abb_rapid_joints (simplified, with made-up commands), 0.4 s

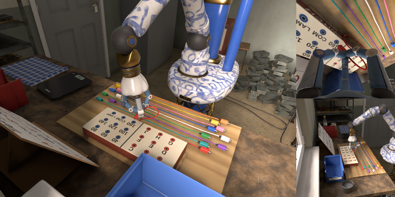R joints 4 32 -5 93 14 60 -120, 541 -16 100, -5 18 -98, -25 95 19, 1, tips 0 -7 131, 9 3 133, -8 3 133. Torso joints 575. Base. Camera 968 263 521, -71 -41 -58, -52 85 3
MoveAbsJ [3.7,32.2,-4.7,92.6,14.5,60.3,-120.2], v10, fine, tool0;
g_MoveTo 1.0;
Set_thumb [0.0,-7.0,130.6];
Set_index [9.1,2.8,133.1];
Set_middle [-8.5,3.2,132.8];
Set_torso [575.4];
Set_base [0.0,0.0,0.0];

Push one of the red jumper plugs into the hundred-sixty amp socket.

MoveAbsJ [1.9,31.6,-5.7,94.3,12.3,58.1,-118.3], v20, fine, tool0;
g_MoveTo 0.0;
Set_thumb [0.0,-2.3,127.6];
Set_index [-2.8,-1.2,124.9];
Set_middle [2.5,-1.8,124.4];
